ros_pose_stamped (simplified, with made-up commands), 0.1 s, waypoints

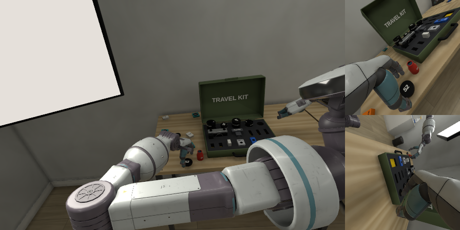R 667 -252 923, 61 10 -79, -16 99 0, 23, tips 22 28 153, 23 88 155, 9 54 92. L 566 383 846, 3 -2 -100, -85 52 -4, 82, tips 21 -7 153, 34 -109 155, 9 -109 155. Base. Camera -223 477 1601, 86 -6 -51, -15 -98 -14
right_pose: {position: {x: 0.6671, y: -0.2519, z: 0.9233}, orientation: {x: -0.076, y: 0.943, z: 0.025, w: 0.324}}
right_gripper: {position: 0.0227}
right_thumb: {thumb_x: 0.0215, thumb_y: 0.0279, thumb_z: 0.1530}
right_index: {index_x: 0.0228, index_y: 0.0880, index_z: 0.1548}
right_middle: {middle_x: 0.0087, middle_y: 0.0541, middle_z: 0.0924}
left_pose: {position: {x: 0.5659, y: 0.3835, z: 0.8461}, orientation: {x: -0.488, y: 0.873, z: -0.017, w: 0.009}}
left_gripper: {position: 0.0816}
left_thumb: {thumb_x: 0.0212, thumb_y: -0.0067, thumb_z: 0.1531}
left_index: {index_x: 0.0339, index_y: -0.1086, index_z: 0.1549}
left_middle: {middle_x: 0.0087, middle_y: -0.1088, middle_z: 0.1547}
base: {forward: 0.0000, left: 0.0000, turn_left: 0.000}

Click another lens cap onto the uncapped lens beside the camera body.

right_pose: {position: {x: 0.6665, y: -0.2520, z: 0.9241}, orientation: {x: -0.076, y: 0.943, z: 0.025, w: 0.324}}
right_gripper: {position: 0.0233}
right_thumb: {thumb_x: 0.0214, thumb_y: 0.0276, thumb_z: 0.1530}
right_index: {index_x: 0.0228, index_y: 0.0882, index_z: 0.1540}
right_middle: {middle_x: 0.0087, middle_y: 0.0547, middle_z: 0.0917}
left_pose: {position: {x: 0.5657, y: 0.3829, z: 0.8418}, orientation: {x: -0.491, y: 0.871, z: -0.016, w: 0.009}}
left_gripper: {position: 0.0809}
left_thumb: {thumb_x: 0.0212, thumb_y: -0.0091, thumb_z: 0.1531}
left_index: {index_x: 0.0338, index_y: -0.1083, index_z: 0.1548}
left_middle: {middle_x: 0.0087, middle_y: -0.1074, middle_z: 0.1547}
base: {forward: -0.0002, left: 0.0001, turn_left: 0.000}
